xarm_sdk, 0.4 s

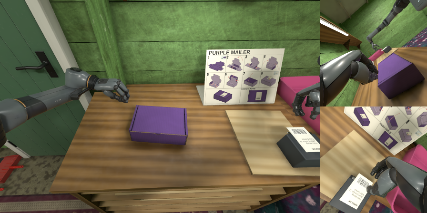R 512 -580 160, -56 -2 -83, 83 2 -56, 33, tips 17 22 124, 26 72 125, 6 72 125, -13 41 67. L 609 161 146, -4 -57 -82, 7 82 -57, 0, tips 16 -41 123, 24 -52 125, 6 -51 124, -13 -41 61. Base. Head 0 45. Camera 132 0 580, 71 0 -71, 0 -100 0
right.set_servo_cartesian([512.2, -580.5, 159.7, -145.7, 0.2, 91.7])
right.set_gripper_position(294)
right.move_thumb(17.0, 21.9, 123.7)
right.move_index(25.8, 71.7, 124.8)
right.move_middle(5.6, 71.5, 124.7)
right.move_ring(-13.1, 40.7, 66.6)
left.set_servo_cartesian([608.7, 161.0, 146.1, -144.9, 0.6, 175.4])
left.set_gripper_position(0)
left.move_thumb(16.2, -40.9, 123.4)
left.move_index(23.9, -52.0, 124.5)
left.move_middle(5.6, -50.7, 123.8)
left.move_ring(-13.3, -41.4, 61.0)
base.move(0.0, 0.0, 0.0)
head.move(0.1, 45.0)

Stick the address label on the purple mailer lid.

right.set_servo_cartesian([507.9, -578.9, 120.3, -145.7, 0.2, 92.2])
right.set_gripper_position(291)
right.move_thumb(16.9, 21.9, 123.7)
right.move_index(25.8, 71.0, 124.8)
right.move_middle(5.6, 71.4, 124.8)
right.move_ring(-13.2, 40.7, 66.0)
left.set_servo_cartesian([608.7, 160.7, 146.3, -144.9, 0.6, 175.4])
left.move_thumb(16.6, -44.1, 122.4)
left.move_index(23.9, -49.3, 123.5)
left.move_middle(5.6, -49.8, 123.4)
left.move_ring(-13.2, -41.5, 61.0)
